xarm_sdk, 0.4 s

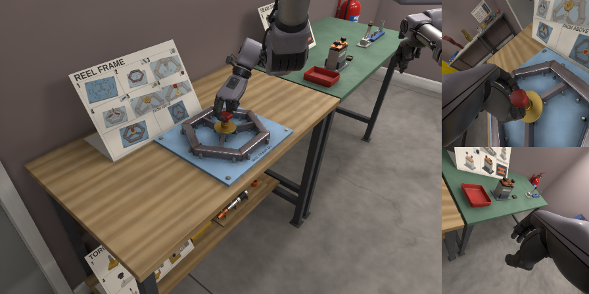R 564 -343 1047, 0 -1 -100, 98 -22 0, 36, tips 15 21 124, 23 73 125, 5 73 126, -11 40 66, -27 38 59. L 404 318 951, 1 0 -100, 74 -68 1, 39, tips 15 -20 124, 23 -74 125, 5 -74 125, -12 -43 55, -28 -40 51. Base. Camera -539 378 1546, 79 -4 -62, -4 -100 1
right.set_servo_cartesian([563.5, -343.1, 1046.6, -179.9, 0.3, 77.2])
right.set_gripper_position(322)
right.move_thumb(14.9, 21.4, 124.2)
right.move_index(22.8, 72.8, 125.3)
right.move_middle(5.0, 72.7, 125.6)
right.move_ring(-11.3, 40.0, 65.9)
right.move_little(-27.1, 37.8, 59.2)
left.set_servo_cartesian([404.1, 318.3, 951.0, 179.7, -0.1, 47.5])
left.set_gripper_position(342)
left.move_thumb(14.6, -20.4, 124.3)
left.move_index(23.0, -74.5, 125.3)
left.move_middle(5.0, -73.7, 125.2)
left.move_ring(-11.8, -43.4, 55.2)
left.move_little(-27.8, -40.4, 50.8)
base.move(0.0, 0.0, 0.0)

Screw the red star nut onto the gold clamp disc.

right.set_servo_cartesian([563.5, -343.0, 1046.6, -179.9, 0.3, 77.2])
right.set_gripper_position(323)
right.move_thumb(14.9, 21.3, 124.2)
right.move_index(22.3, 72.3, 125.3)
right.move_middle(5.0, 72.3, 125.5)
right.move_ring(-11.5, 39.9, 66.0)
right.move_little(-27.2, 37.8, 59.3)
left.set_servo_cartesian([403.9, 318.4, 945.8, 179.9, 0.0, 44.2])
left.set_gripper_position(209)
left.move_thumb(17.7, -48.8, 115.8)
left.move_index(22.0, -59.4, 122.3)
left.move_middle(5.0, -60.6, 121.2)
left.move_ring(-11.7, -43.2, 55.3)
left.move_little(-27.5, -40.1, 51.2)
